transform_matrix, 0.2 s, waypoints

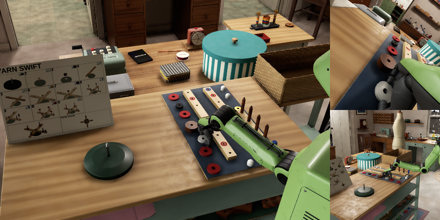R 592 -334 5, 1 0 -100, 86 -51 0, 23, tips 16 21 106, 17 74 107, 6 44 67, -10 41 58. Base. Camera -10 536 947, 55 -58 -60, -73 -69 1
matrix: 0.505 0.863 0.007 0.592 0.863 -0.505 0.003 -0.334 0.006 0.005 -1.000 0.005; gripper: 0.023; thumb: 0.016 0.021 0.106; index: 0.017 0.074 0.107; middle: 0.006 0.044 0.067; ring: -0.010 0.041 0.058
base: 0.000 0.000 0.000

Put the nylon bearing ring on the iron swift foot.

matrix: 0.506 0.863 0.004 0.592 0.863 -0.506 0.002 -0.334 0.003 0.002 -1.000 0.009; gripper: 0.008; thumb: 0.017 0.031 0.103; index: 0.018 0.063 0.104; middle: 0.006 0.044 0.065; ring: -0.010 0.042 0.056
